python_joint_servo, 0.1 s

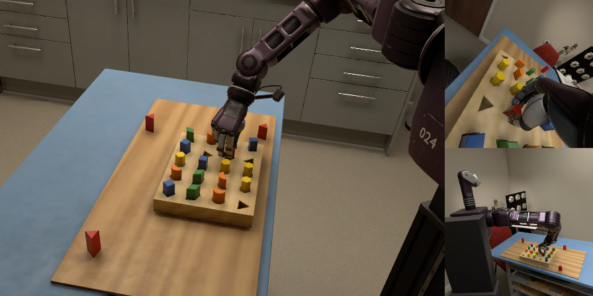R joints 89 108 -133 103 132 -29 -88, 248 -426 67, 2 -3 -100, 74 68 0, 18, tips 12 23 105, 21 52 106, 5 54 105, -8 36 48, -18 35 43. Torso joints 775. Base. Camera 607 353 675, -33 -75 -58, -93 35 8
arm.servo_j([1.556, 1.884, -2.321, 1.790, 2.311, -0.507, -1.540])
arm.gripper.move(0.018)
arm.move_thumb(0.012, 0.023, 0.105)
arm.move_index(0.021, 0.052, 0.106)
arm.move_middle(0.005, 0.054, 0.105)
arm.move_ring(-0.008, 0.036, 0.048)
arm.move_little(-0.018, 0.035, 0.043)
torso.move(0.775)
base.move(0.000, 0.000, 0.000)

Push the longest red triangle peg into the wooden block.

arm.servo_j([1.561, 1.882, -2.327, 1.786, 2.315, -0.507, -1.545])
arm.gripper.move(0.037)
arm.move_thumb(0.013, 0.016, 0.105)
arm.move_index(0.020, 0.064, 0.106)
arm.move_middle(0.005, 0.064, 0.105)
arm.move_ring(-0.008, 0.036, 0.051)
arm.move_little(-0.017, 0.034, 0.048)
